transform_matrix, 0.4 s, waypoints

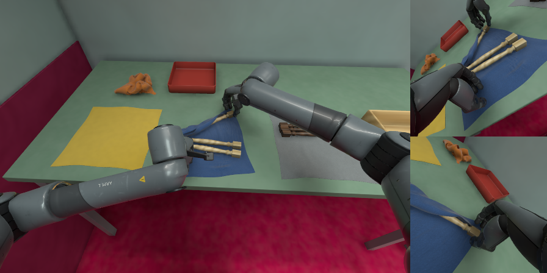R 709 -104 38, 0 1 -100, 89 46 0, 32, tips 17 23 123, 26 71 124, 6 71 125, -15 71 121. L 462 59 25, -11 0 -99, -99 4 11, 20, tips 17 -29 123, 25 -65 125, 6 -65 125, -14 -66 121. Base. Head 0 49. Camera 128 0 537, 66 0 -75, 0 -100 0
right matrix: -0.462 0.887 0.000 0.709 0.887 0.462 0.007 -0.104 0.006 0.003 -1.000 0.038; gripper: 0.032; thumb: 0.017 0.023 0.123; index: 0.026 0.071 0.124; middle: 0.006 0.071 0.125; ring: -0.015 0.071 0.121
left matrix: -0.037 -0.993 -0.109 0.462 -0.999 0.038 -0.004 0.059 0.008 0.109 -0.994 0.025; gripper: 0.020; thumb: 0.017 -0.029 0.123; index: 0.025 -0.065 0.125; middle: 0.006 -0.065 0.125; ring: -0.014 -0.066 0.121
base: 0.000 0.000 0.000
head: 0.002 0.849

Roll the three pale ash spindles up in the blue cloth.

right matrix: -0.474 0.880 -0.003 0.709 0.880 0.474 0.004 -0.105 0.005 0.000 -1.000 0.035; thumb: 0.017 0.022 0.123; index: 0.026 0.070 0.125
left matrix: -0.036 -0.993 -0.109 0.462 -0.999 0.037 -0.003 0.063 0.007 0.109 -0.994 0.024; gripper: 0.021; thumb: 0.017 -0.028 0.124; index: 0.025 -0.066 0.125
head: 0.003 0.848
